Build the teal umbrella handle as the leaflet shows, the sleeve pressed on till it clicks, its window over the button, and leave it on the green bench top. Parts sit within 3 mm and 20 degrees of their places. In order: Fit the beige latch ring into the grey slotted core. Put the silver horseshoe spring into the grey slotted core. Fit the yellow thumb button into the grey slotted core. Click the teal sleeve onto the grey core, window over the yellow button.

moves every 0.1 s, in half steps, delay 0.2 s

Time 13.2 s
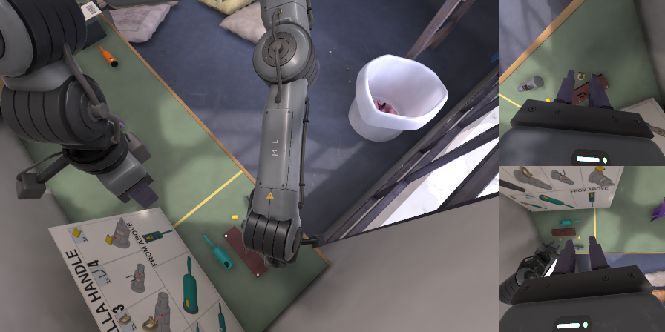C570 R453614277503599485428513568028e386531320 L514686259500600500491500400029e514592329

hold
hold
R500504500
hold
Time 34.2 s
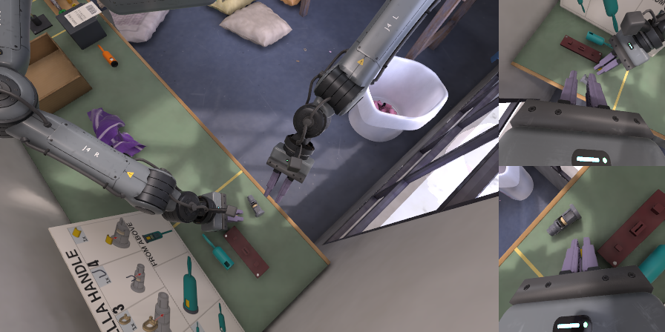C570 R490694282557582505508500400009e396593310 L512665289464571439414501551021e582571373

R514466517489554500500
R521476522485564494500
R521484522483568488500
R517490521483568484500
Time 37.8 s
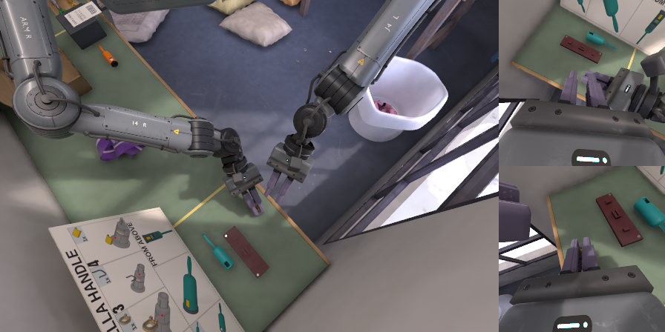C570 R504688284543558431414505450009e405606316 L512665289464571439414501551021e582571373

hold
R500500500
hold
hold
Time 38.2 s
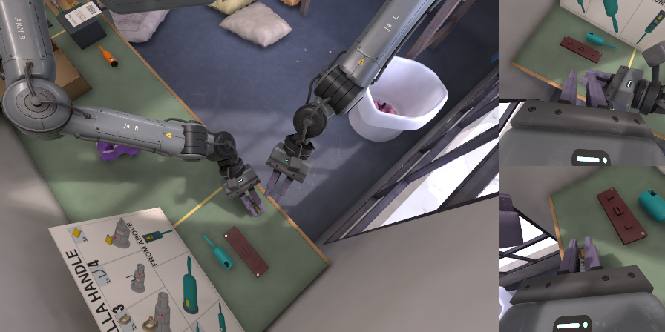C570 R504688284548560435415513449021e402606315 L512665289464571439414501551021e582571373

hold
hold
R497478497 L498506495517488501525e490500483
R492460492499498502523 L496514489533472499500e479504463
R475466472500494504500 L494518484544462500500e465510441
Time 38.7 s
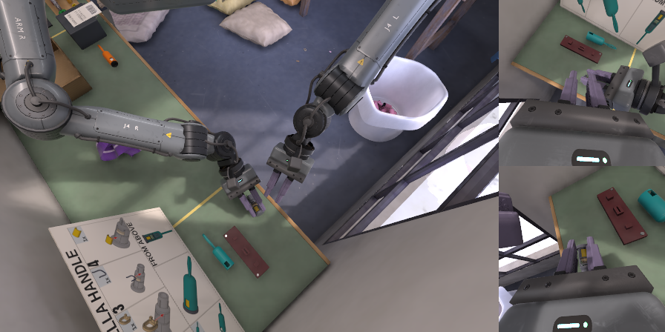C570 R504688284548560435415513449021e402606315 L512666289465572440413499550021e582571373

R458482455503490508500 L491522485553456499500e445496421
R447492446501486512500 L491528485555452498500
R443496442501486512500 L490532487556450496500
R443502440503486512500 L490536489556450496500
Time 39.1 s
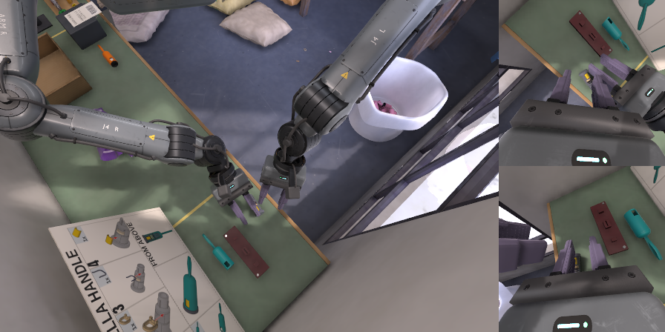C570 R496681275548563439418509443044e393599311 L511671285482592465402486514046e570571356

R445510441503486512500 L490538489555452498500
R446514444502486510500 L489542491555454498500
R450514450502486510500 L488542493554456497500
R459512460500490509500 L488536493542464499500
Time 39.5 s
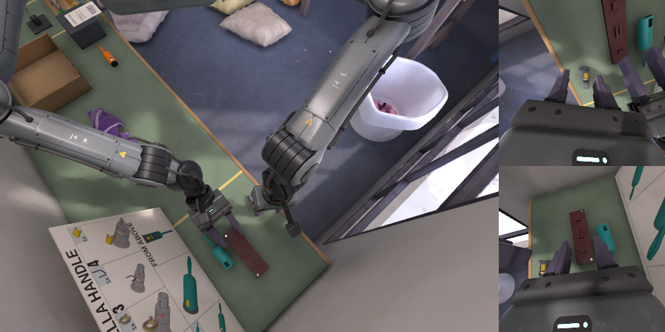C570 R485682264549568445423503436044e387594310 L509678283489599497403489477046e556574343

R472510470500494504500 L492526492529474499500
R489506486501496503500 L500514496514486498500
hold
L503500499500498500500
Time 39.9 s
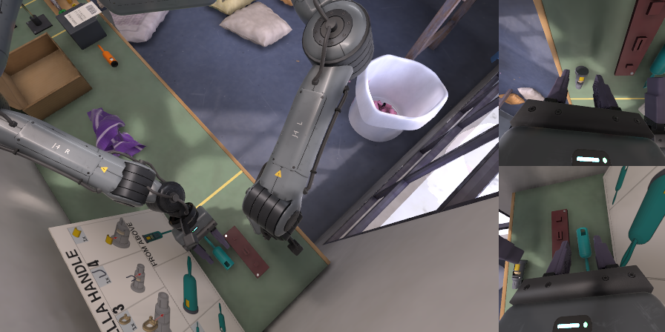C570 R477685255549570449428500431044e383592309 L506686282487597522412500452046e534584331

hold
hold
L500500500
R503508499 L500508500
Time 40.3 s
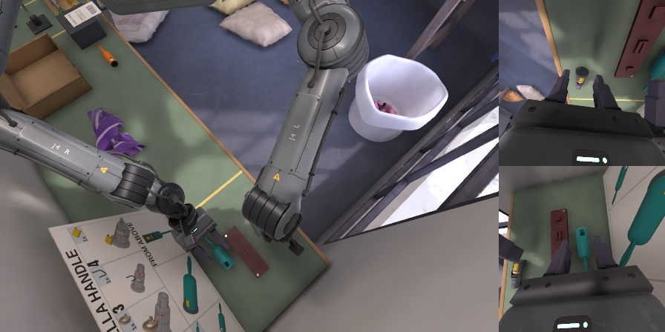C570 R477685255549571449428500431044e383592309 L506686282487597523413500451046e532585331

R505524493 L499526502
R506532492500498500500 L498536505
R502528495 L497532503
R502522495 L499526502
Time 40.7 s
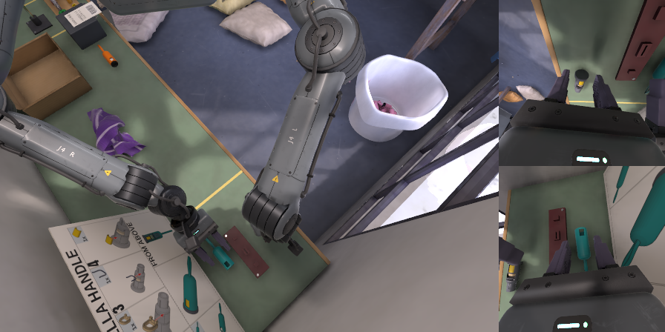C570 R478688254549571449428500430044e384594309 L506689282487596523413500451046e531586331

R503522497 L500524500
R503516499500500500460 L502518501500500500460
R500508500500500500460 L500508500500500500460
R499500497500500500460 L498500499498500499460
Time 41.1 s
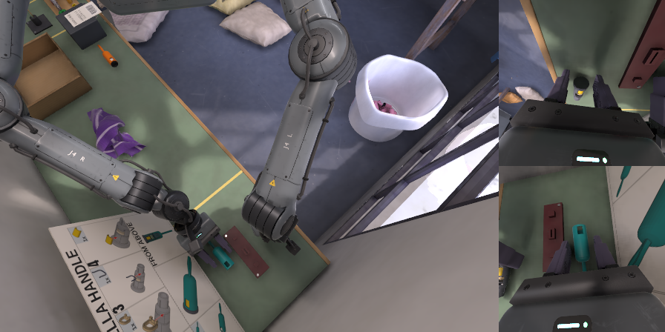C570 R479693254549571450429500430044e387598310 L506695283487597523413500451046e529591331

hold
L501498498500500500465
R500500500500500500468 L500500500
hold
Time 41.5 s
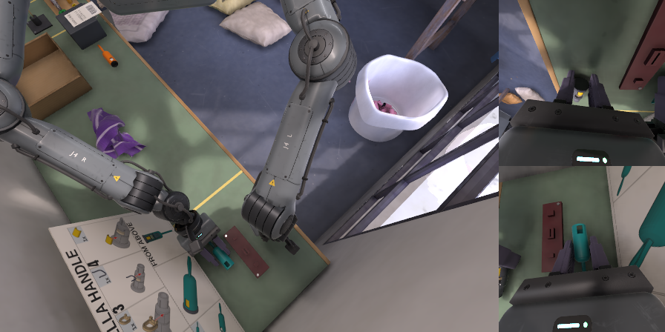C570 R479694253549571450429500430027e387599311 L506696283487597522413500451028e530591331

hold
R501488503e496486498 L503490499
R500464504e492468494 L503472499500498500500
R506450516497494501500 L507458494498486504500
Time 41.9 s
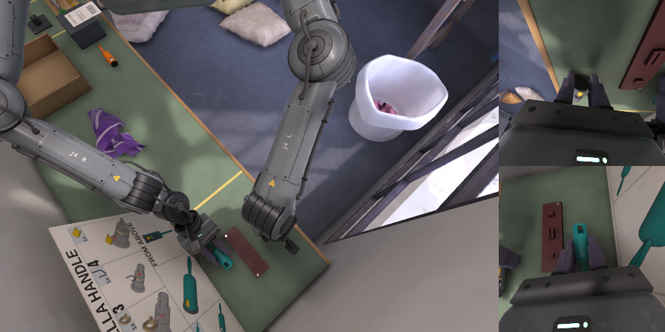C570 R479694254549571450429500430026e387599311 L506695283487597523413500451028e529591331

R513454541494484504500 L516458488499470508500
R522466569490476507500 L527466483496458514500
R528478585488470508500 L532476481495450515500
R530488592488466508500 L534484482495448515500
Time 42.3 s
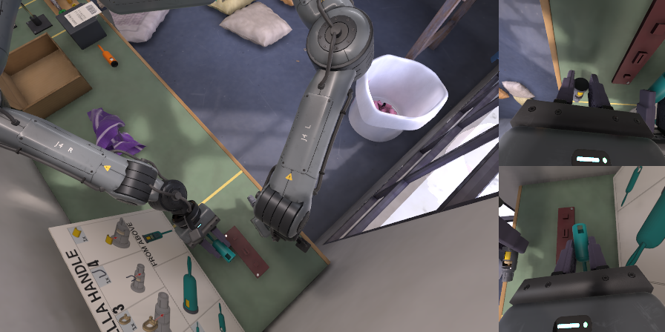C570 R481684260552570451435496424026e385591309 L508687280480596519422496438028e536587332

R528496591490466509500e503492499 L530490481494450515500
R524500578490472507500e502508501 L526496481494458513500
R519502561491478505500e502508501 L520500485496468509500
R511502535494486504500 L510500491498480505500
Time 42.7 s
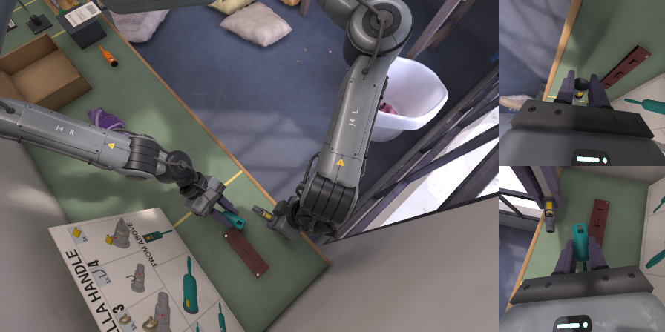C570 R487681280559570459456485412026e384587309 L515684276465594504452486414028e552589341

R502502514 L504500495
R501500503
hold
hold
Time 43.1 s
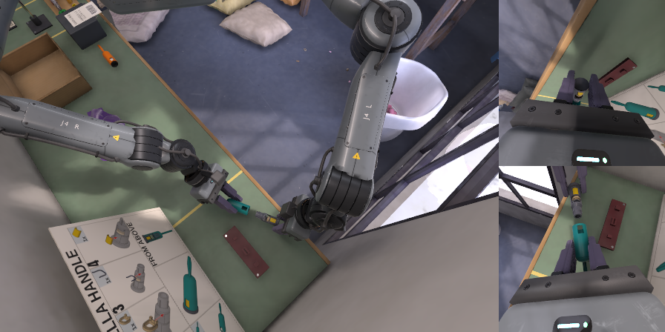C570 R489682287561569461464481409026e384588309 L518684275462592498463483409028e557591344

hold
R518500493498500499500
R537498486
R545496483497502501500
R543498482
